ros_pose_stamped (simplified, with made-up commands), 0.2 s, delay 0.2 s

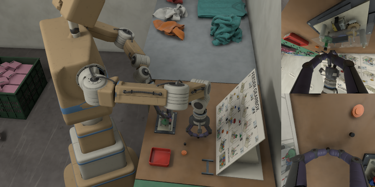R 450 -318 12, 0 0 -100, -88 48 0, 4, tips 0 -11 131, 0 10 131. L 350 -196 82, 28 -71 -64, 84 51 -20, 0, tips 0 6 146, 0 -7 147. Base. Camera -66 -1200 1196, 21 72 -66, 94 -33 -7
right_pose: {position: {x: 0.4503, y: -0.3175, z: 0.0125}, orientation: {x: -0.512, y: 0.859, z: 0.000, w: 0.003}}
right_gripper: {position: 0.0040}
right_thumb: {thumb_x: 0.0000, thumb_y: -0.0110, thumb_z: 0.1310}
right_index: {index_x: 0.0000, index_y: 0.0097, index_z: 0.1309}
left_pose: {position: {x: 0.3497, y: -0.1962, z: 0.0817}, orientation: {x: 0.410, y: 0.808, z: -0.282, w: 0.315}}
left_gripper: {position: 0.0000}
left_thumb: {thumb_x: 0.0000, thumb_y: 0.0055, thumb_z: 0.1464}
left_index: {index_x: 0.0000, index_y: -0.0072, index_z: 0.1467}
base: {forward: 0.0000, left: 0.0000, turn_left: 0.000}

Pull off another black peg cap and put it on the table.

right_pose: {position: {x: 0.4503, y: -0.3162, z: 0.0088}, orientation: {x: -0.511, y: 0.860, z: -0.002, w: 0.003}}
right_gripper: {position: 0.0000}
right_thumb: {thumb_x: 0.0000, thumb_y: -0.0019, thumb_z: 0.1249}
right_index: {index_x: 0.0000, index_y: -0.0023, index_z: 0.1239}
left_pose: {position: {x: 0.3497, y: -0.1963, z: 0.0814}, orientation: {x: 0.410, y: 0.808, z: -0.282, w: 0.315}}
left_gripper: {position: 0.0001}
left_thumb: {thumb_x: 0.0000, thumb_y: 0.0025, thumb_z: 0.1444}
left_index: {index_x: 0.0000, index_y: -0.0023, index_z: 0.1448}
base: {forward: 0.0002, left: 0.0000, turn_left: 0.000}
